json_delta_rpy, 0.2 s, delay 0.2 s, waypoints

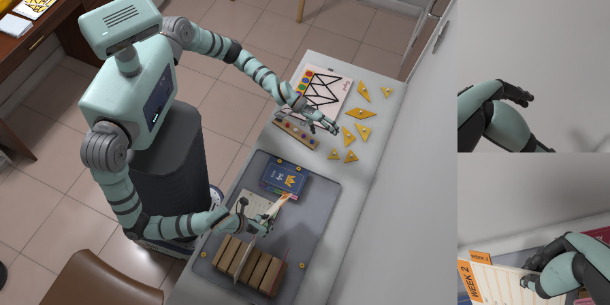R 495 -162 187, 23 80 -56, 83 -46 -31, 0, tips 12 34 104, 20 45 105, 6 45 105. L 593 199 227, 63 -20 -75, -72 22 -66, 81, tips 13 10 103, 18 -89 104, 3 -90 105. Base. Camera 547 -639 1438, -18 46 -87, 94 33 -2

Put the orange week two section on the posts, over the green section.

{"right": {"position": {"x": -18.9, "y": 15.2, "z": -8.9}, "rotation": {"roll": 10.6, "pitch": 9.6, "yaw": -9.5}, "thumb": {"thumb_x": 5.1, "thumb_y": 32.8, "thumb_z": -20.9}, "index": {"index_x": -4.7, "index_y": -19.0, "index_z": -9.9}, "middle": {"middle_x": -2.7, "middle_y": -16.1, "middle_z": -9.7}}, "left": {"position": {"x": 0.0, "y": -0.2, "z": 0.1}}, "base": {"forward": 0.6, "left": 0.0, "turn_left": 0.0}}
